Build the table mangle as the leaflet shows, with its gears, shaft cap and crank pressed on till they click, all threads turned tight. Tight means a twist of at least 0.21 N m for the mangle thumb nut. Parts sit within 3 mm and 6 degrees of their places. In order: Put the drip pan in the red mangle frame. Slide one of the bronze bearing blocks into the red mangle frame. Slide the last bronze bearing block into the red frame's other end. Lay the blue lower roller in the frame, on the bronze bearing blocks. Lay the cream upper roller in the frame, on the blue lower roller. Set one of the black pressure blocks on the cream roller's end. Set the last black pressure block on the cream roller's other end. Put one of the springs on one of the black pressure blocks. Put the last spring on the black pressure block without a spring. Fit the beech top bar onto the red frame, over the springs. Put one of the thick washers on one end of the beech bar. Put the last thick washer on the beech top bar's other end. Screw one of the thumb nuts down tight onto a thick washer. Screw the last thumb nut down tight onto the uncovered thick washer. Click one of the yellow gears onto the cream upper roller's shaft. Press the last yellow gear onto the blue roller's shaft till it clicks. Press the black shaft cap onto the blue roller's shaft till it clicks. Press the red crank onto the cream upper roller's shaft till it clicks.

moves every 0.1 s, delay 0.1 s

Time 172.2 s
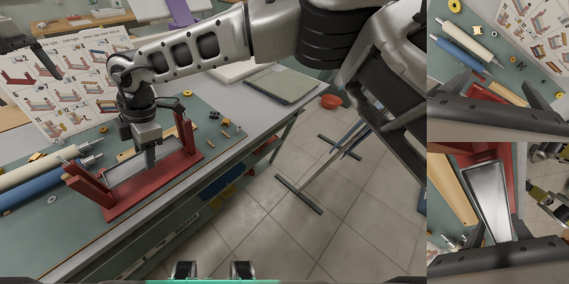C552 R457588303480597483566500425056e535511300 L394553329500600500543500590110e381517261 E500550

R500528500
R500519500
R500512501
R500508500
hold
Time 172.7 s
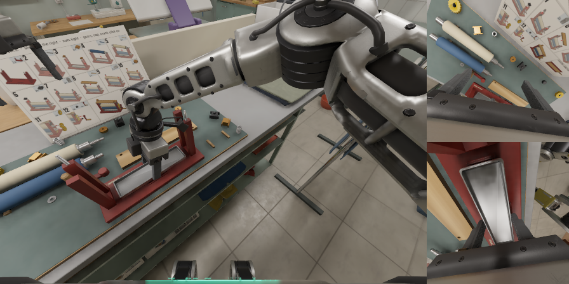C552 R457601303480597483566500425056e533519300 L394553329500600500543500590110e381517261 E500550

hold
hold
R500500500500500500515 L491512496500488500460
R500498500 L482525492500476500460
R501487497 L477531490500468500461
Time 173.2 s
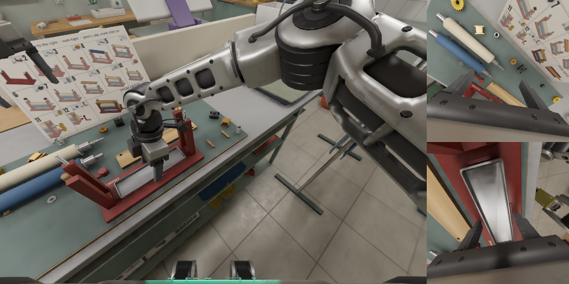C552 R457601303480597483566500425071e532519300 L391556328500600500532500595083e380518260 E500550

R505475491 L477530490500463500500
R513469476500501499500 L478528490500461500500
R522469464501501498500 L479527491500462500500
R537471469501501498500 L480526491500462500500
R550474484501501498500e542464493 L481525491500461500500
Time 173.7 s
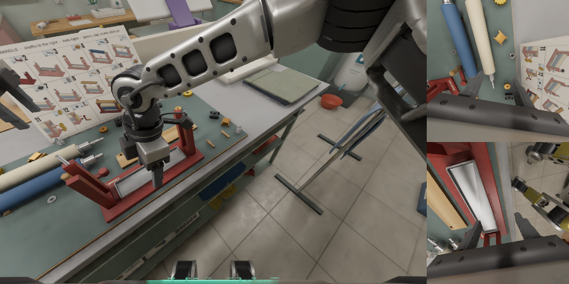C551 R464587292482597484565500424071e539506299 L379572323500600500464500593059e376525252 E500550

R557477500501501497500 L481525492500461501500
R560481510502501496500 L480527491500461501500
R561484516502501496500 L478529490500461500500
R561485519502501496500 L477529490500463500500
R561485520502501496500e553494483 L479528491501468500500
